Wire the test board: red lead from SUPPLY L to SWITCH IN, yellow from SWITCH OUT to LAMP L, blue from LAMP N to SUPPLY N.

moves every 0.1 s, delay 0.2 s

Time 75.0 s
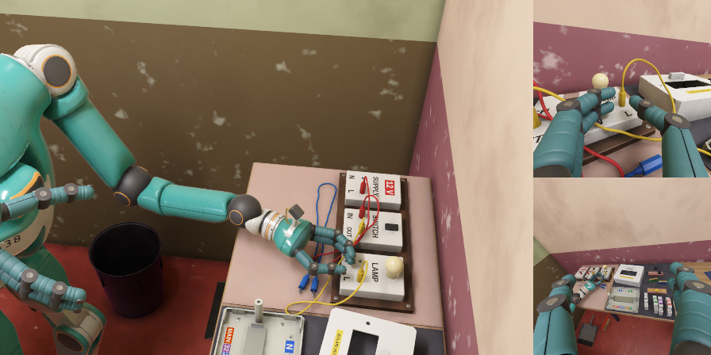C543 R444639372592535516510517402126t500425646i512574647m488574647e353673326 L537735443584506446446501416019t500518645i512483646m488482647e421744507

L494489502493501518500
L494489502493502518500
L495489502493502518500
L495489501493501518500
L494490501493501518500
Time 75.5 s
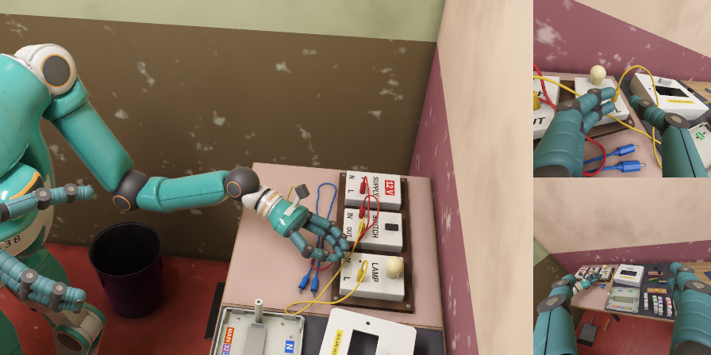C543 R444639371592535516510517402126t500425646i512574647m488574647e353673326 L533729444577526442449471419018t500518645i512483646m488483647e422743502

L495489501493501518500
L495489502493501518500
L495490501494501519500
L496493500495499519500
L497495499496497518500
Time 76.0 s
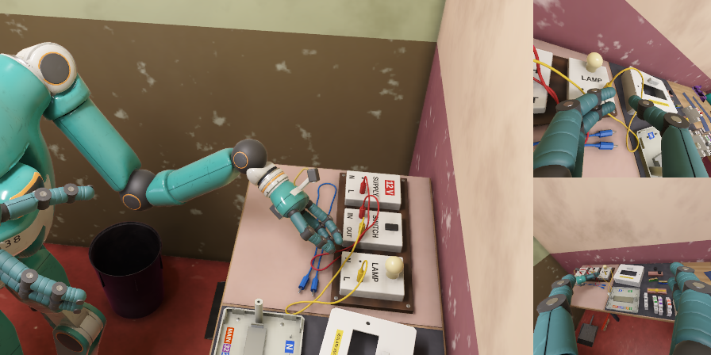C543 R444639371592535516510517402126t500425646i512574647m488574647e353673326 L529723445565542436462445426018t500518645i512483646m488483647e428739497

L497499498498495518500
L498500497500494518500
L498501496501494518500
L499502496501493518500
L499502497501493518500
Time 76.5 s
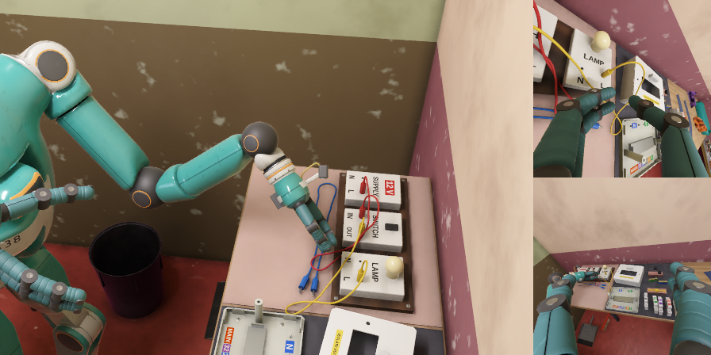C543 R444639371592535516510517402126t500425646i512574647m488574647e353673326 L527722444552559438488433427018t500518645i512483646m488483647e435732492

L498502496501493518500
L498502496501493518500
L499502496501492518500
L499502497501492518500
L499503497501492518500
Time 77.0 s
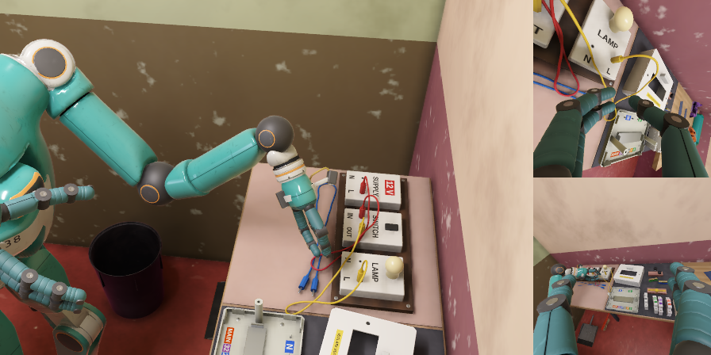C543 R444639371592535516510517402126t500425646i512574647m488574647e353673326 L526723442538575445521436426018t500518645i512483646m488483647e442723486

L499504496503491516500
L498504496505490514500
L498505495506488511500
L498506496508486510500
L498507495509486509500
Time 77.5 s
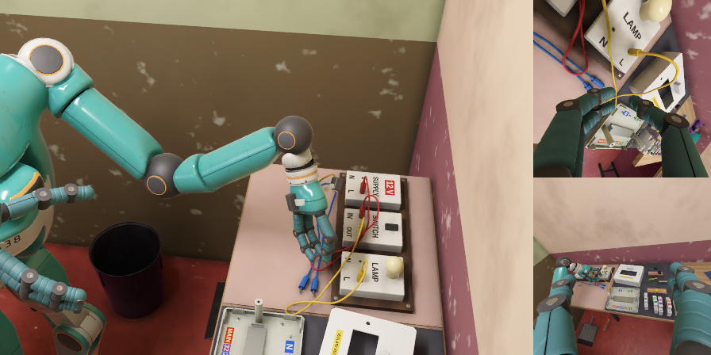C543 R444639371592535516510517402126t500425646i512574647m488574647e353673326 L525725440522586455551450430018t500518645i512483646m488483647e448713481

L498506495509486509500
L498507495509486509500
L498507496510485508500
L498507496510485508500e502479486
L499507496509486508500e502474483
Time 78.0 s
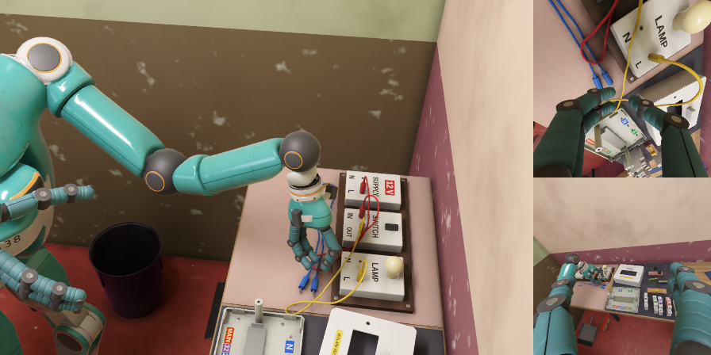C543 R444639371592535516510517402126t500425646i512574647m488574647e353673326 L524729438516595475575472440018t500518645i512483646m488483647e450705476

L499506496507488507500e502475486
L499505498506491506500e501477487
L500503500505492504500e499475485
L500504499505492504500e498471484
L501503501504493503500e499469487
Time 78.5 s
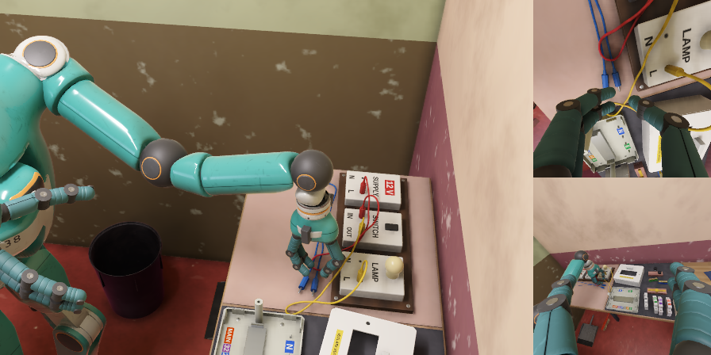C543 R444640371592535516510517402126t500425646i512574647m488574647e353673326 L523733437507599491589490456018t500518645i512483646m488483647e451693469

L498504500504496503500e500473491
L498501498e499477494
L498502498502499501500e500484496
L499501500e500486497
L499503502501499501500e500486498
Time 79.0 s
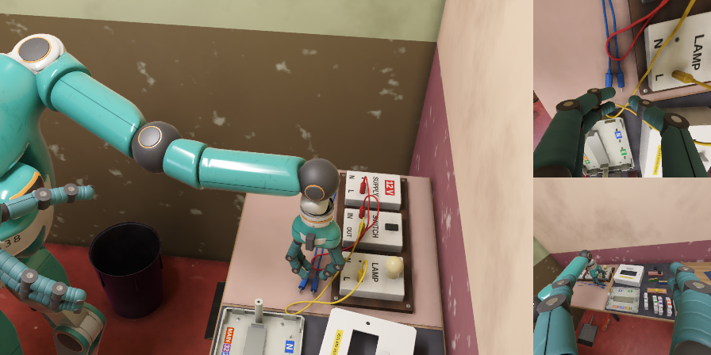C543 R444639371592535516510517402126t500425646i512574647m488574647e352673326 L522734436503600497593496463018t500518645i512483646m488483647e450678463

L499500501e500485498
Le500492499
L499500500
hold
hold
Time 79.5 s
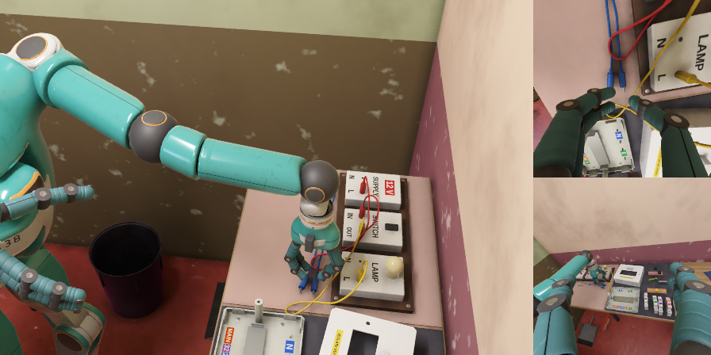C543 R444639371592535516510517402126t500425646i512574647m488574647e352673326 L522734436502600497593497464018t500518645i512483646m488483647e450672462

L497499500501501501500
L493497501501502501500
L490497500501503501500
L489499500501503501500
L490503501501503501500
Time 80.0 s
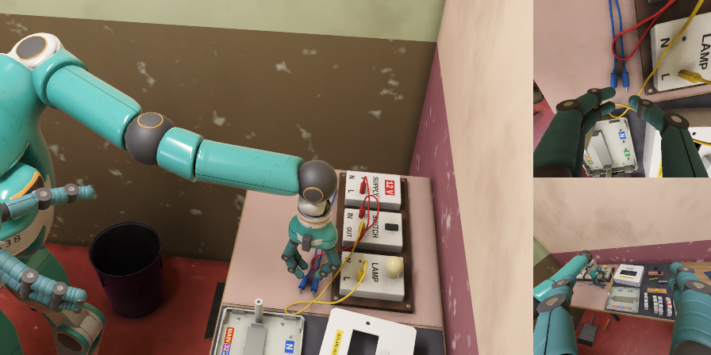C543 R444639371592535516510517402126t500425646i512574647m488574647e352673326 L520733437501600499593498462018t500518645i512483646m488483647e449671460

L492504501501502501500
L495503500
L498502500501501500500
hold
hold
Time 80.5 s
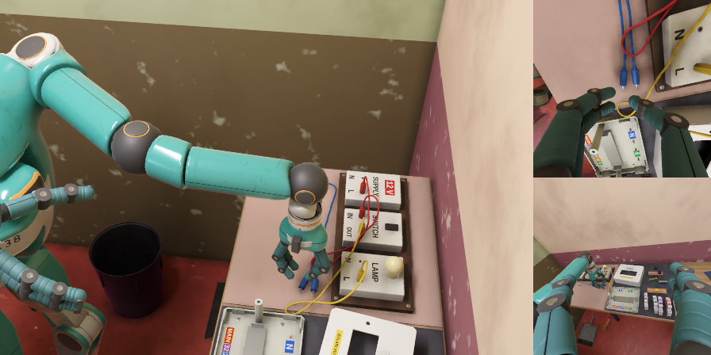C543 R444639371592535516510517402126t500425646i512574647m488574647e352673326 L516734437500600500591500459018t500518645i512483646m488483647e444672455

hold
L501505505
L502510510
L503516513
L504519514
L503519511
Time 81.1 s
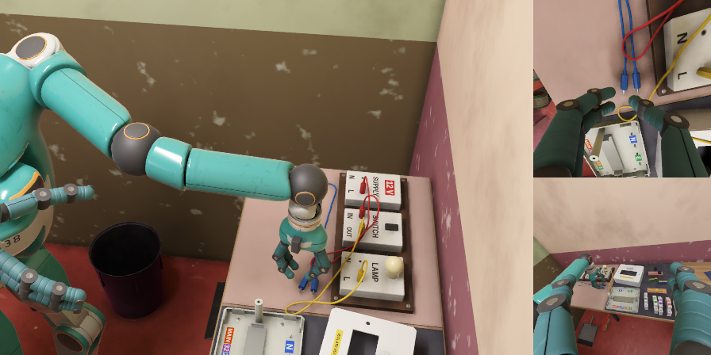C543 R444639371592535516510517402126t500425646i512574647m488574647e352673326 L516736439500600501591500458018t500518645i512483646m488483647e444673455

L501516506
L499513502
L497511501
L497508501
L497509501500500501500
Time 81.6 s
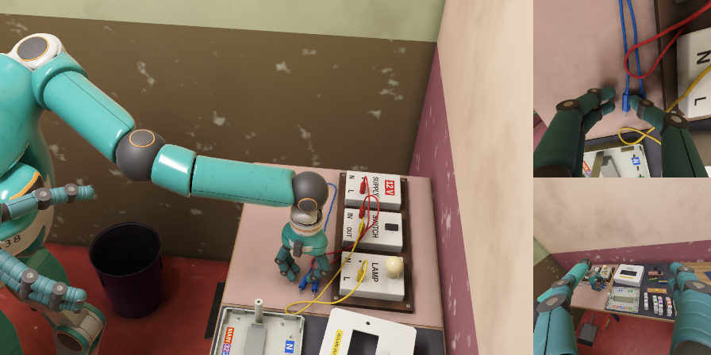C543 R444639371592535516510517402126t500425646i512574647m488574647e352673326 L518745443500600500591500458018t500518645i512483646m488483647e444678456

Lt500500501
hold
hold
L497506500t500498500m500501500
Lt500495498i500503499m500503499
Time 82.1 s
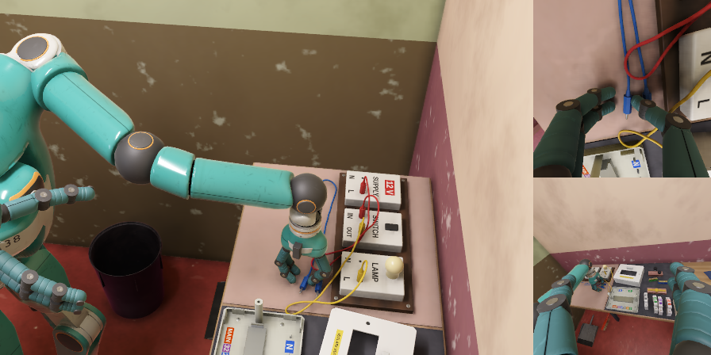C543 R444640371592535516510518402126t500425646i512574647m488574647e352673326 L518746443501600500591499458021t500521646i512483646m488483647e444679456

Lt500492497i500505498m500505498
Lm500506498
L499502500t500491498i500504499m500505499
L501499499t500493498m500504499
L501500499i500502500
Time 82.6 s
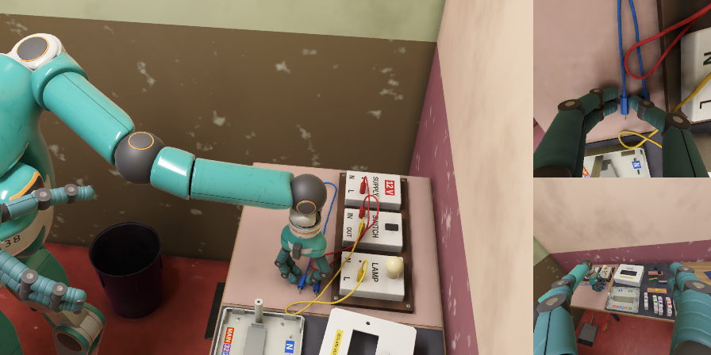C543 R444640371592535516510517402126t500425646i512574647m488574647e352673326 L517747443501600500591499458012t500516644i512487645m488487645e444679456

L501502500t500503502i500498502m500499501
L500502500t500505502i500497501m500498501
Li500497501
Lt500502501i500498501m500499501
Lt500497499i500503499m500503499
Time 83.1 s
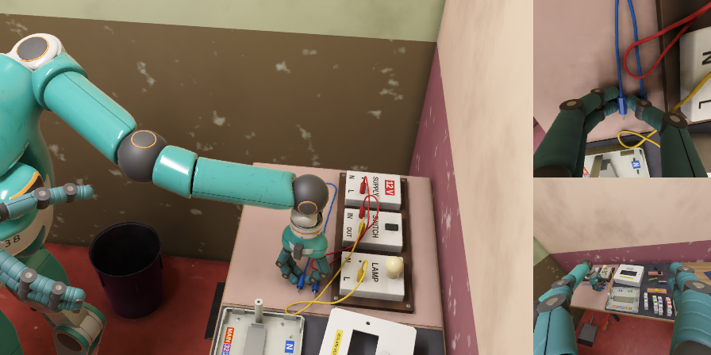C543 R444639371592535516510517402126t500425646i512574647m488574647e352673326 L518746443500600500591500458010t500514644i512487646m488487646e445679457

Lt500492497i500507498m500507498
Lt500489496i500509497m500509497
hold
L500500500m500509497
L498497500i500507497
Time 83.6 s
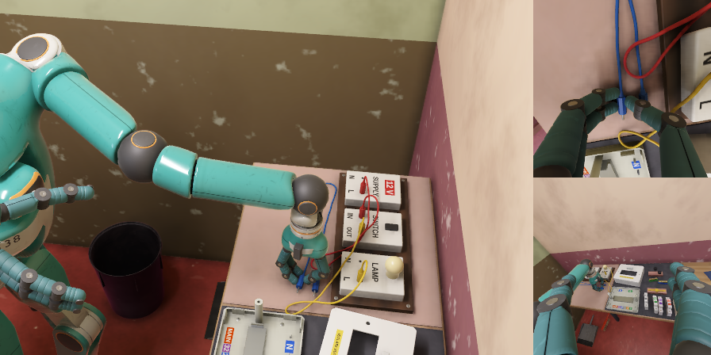C543 R444639371592535516510517402126t500425646i512574647m488574647e352673326 L518747443500600500591500458006t500512643i512489645m488488645e445679457

L495493500t500491496e493492491
L493488501m500509497
L492486505499502498500
L493486509499504495500
L497487513498507492500
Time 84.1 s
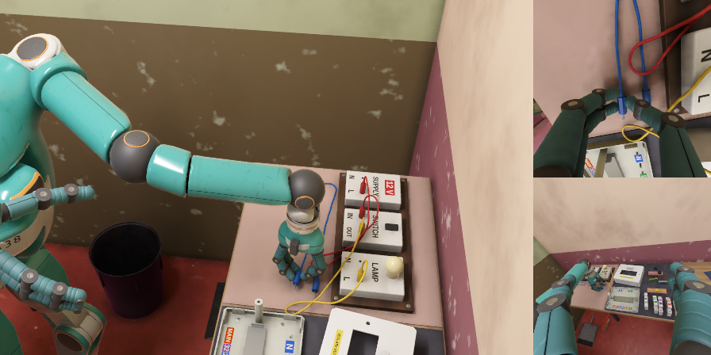C543 R444639371592535516510517402126t500425646i512574647m488574647e353673326 L515743444500600500591500458006t500512643i512489645m488489646e442676454

L501487517497510490500
L505487521497512488500
L507489522497512487500
L508489522497512487500
L507489522496512487500
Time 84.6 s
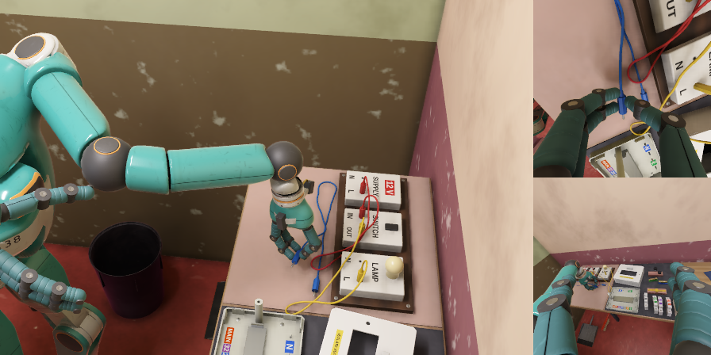C543 R444639371592535516510517402126t500425646i512574647m488574647e353673326 L516736452518598493581482444005t500512643i512489645m488489646e432673446

L507489523496513486500
L508489523496513486500
L508489522497513486500e505497503
L508490522497512487500
L508489522496512487500
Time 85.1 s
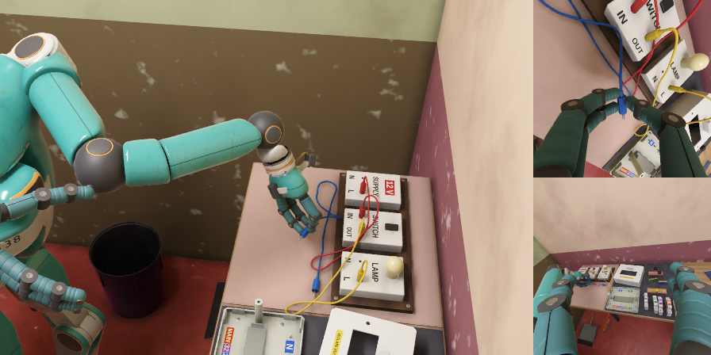C543 R444639371592535516510517402126t500425646i512574647m488574647e353673326 L521729464539590480559459430005t500512643i512489645m488489646e430673444

L509490523496513487500
L509491522497512486500
L509492522498511486500
L508494522501509485500
L508497522504507485500
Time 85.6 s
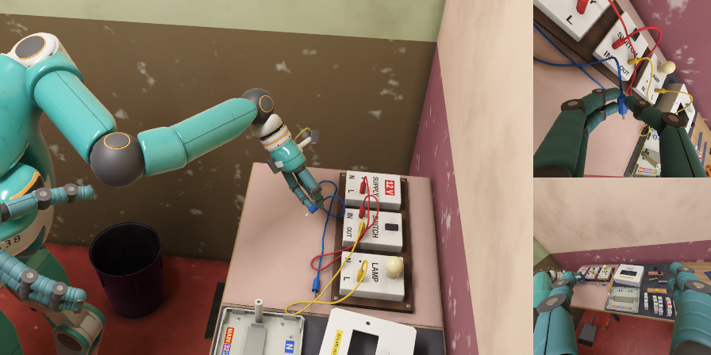C543 R444639371592535516510517402126t500425646i512574647m488574647e353673326 L526724475554576464530443423005t500512643i512489645m488489646e436673448

L509501521506505484500
L510503521508503484500
L510505521509502484500
L509505521509501484500
L509505521509501483500e501520506
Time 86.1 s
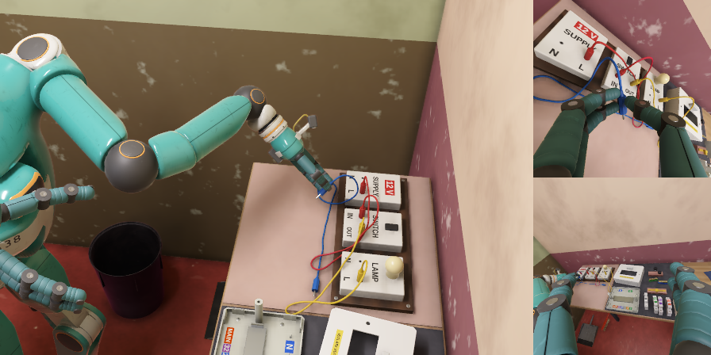C543 R444639371592535516510517402126t500425646i512574647m488574647e353673326 L531723487570562465505447416005t500512643i512489645m488489646e440680452

L510505521509502483500
L510505522509502484500
L510505521509502484500
L510505521509501483500
L510505521508501483500
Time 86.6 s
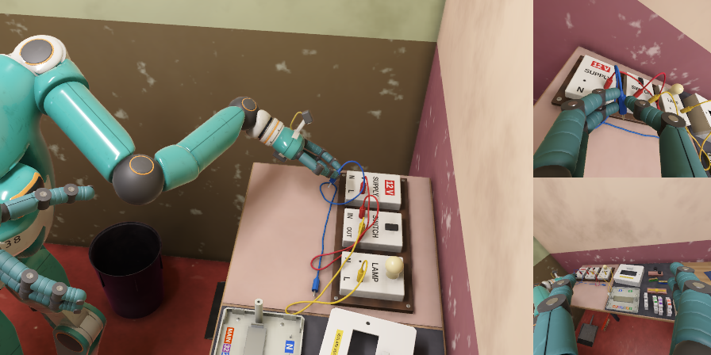C543 R444639371592535516510517402126t500425646i512574647m488574647e353673326 L537725499585544471488462408005t500512643i512489645m488489646e440692456

L510505521508502483500
L511505520509501484500
L512506517510500485500e501519517
L514506512510498485500e500516514
L515507506509496487500e497514510
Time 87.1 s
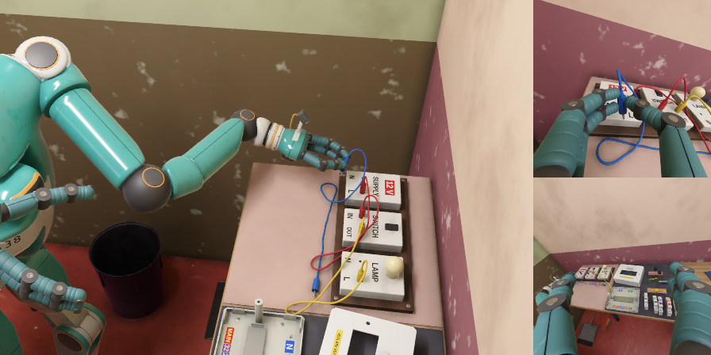C543 R444639371592535516510517402126t500425646i512574647m488574647e353673326 L543727510594521475478484404005t500512643i512489645m488489646e441706465

L516509502509495489500e496513506
L515507499508494491500e497508504
L512507498507495493500
L508502498504497495500
L504503499502498498500
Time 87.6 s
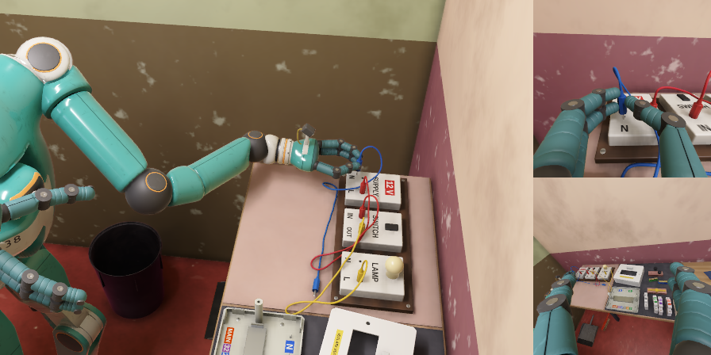C543 R444639371592535516510517402126t500425646i512574647m488574647e353673326 L551731512599504484484504401005t500512643i512489645m488489646e440713470

hold
hold
hold
L501501498503500499500
L502502497505500499500
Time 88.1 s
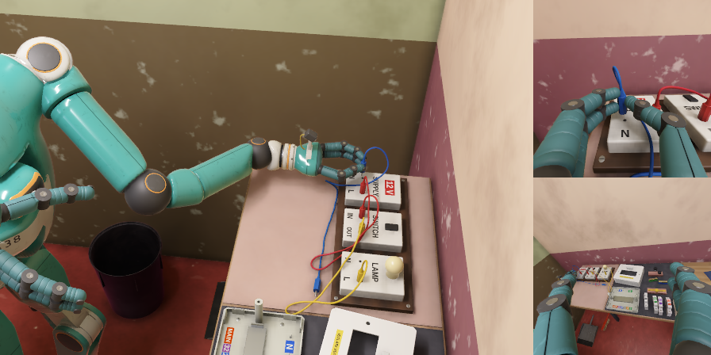C543 R444639371592535516510517402126t500425646i512574647m488574647e353673326 L552731512599501487487507401005t500512643i512489645m488489646e440714471

L502504498
L502503499
L502503500
L501502500
L501503500
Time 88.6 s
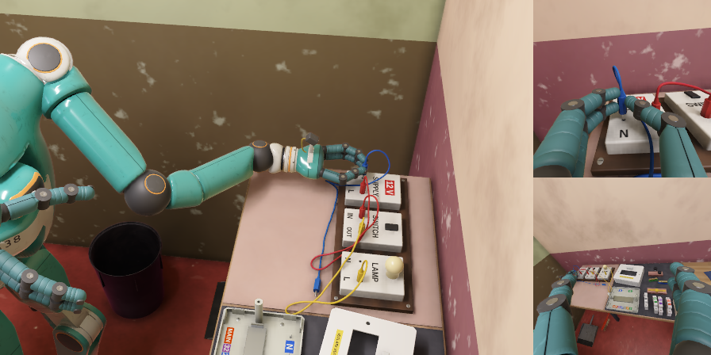C543 R444639371592535516510517402126t500425646i512574647m488574647e353673326 L553732511599501487487511402005t500512643i512489645m488489646e439715472

L501504500
L500504500
L500504500
hold
hold
